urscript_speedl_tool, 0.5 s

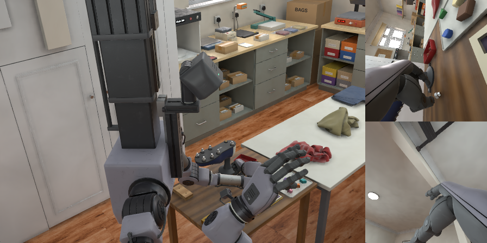R 226 512 716, 95 -9 29, -3 -97 -23, 96, tips 15 -12 123, 26 105 124, 5 106 125, -16 106 122, -40 102 103. L 196 1179 1620, -58 77 28, -28 13 -95, 15, tips 15 -25 124, 22 -68 126, 5 -43 74, -11 -40 66, -27 -38 60. Base. Camera 1232, -3 46 89, 100 7 0

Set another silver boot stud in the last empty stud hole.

speedl(in_tool([0.000, 0.000, 0.000, 0.00, 0.00, 0.00]), a=5) # right
rq_move(0) # right
set_thumb([0.000, 0.000, 0.000]) # right
set_index([0.000, 0.000, 0.000]) # right
set_middle([0.000, 0.000, 0.000]) # right
set_ring([0.000, 0.000, 0.000]) # right
set_little([0.000, 0.000, 0.000]) # right
speedl(in_tool([0.000, 0.000, 0.073, 0.00, 0.00, 0.00]), a=5) # left
rq_move(213) # left
set_thumb([0.000, 0.000, 0.000]) # left
set_index([0.000, 0.000, 0.000]) # left
set_middle([0.000, 0.000, 0.000]) # left
set_ring([0.000, 0.000, 0.000]) # left
set_little([0.000, 0.000, 0.000]) # left
set_base([0.000, 0.000, 0.000])
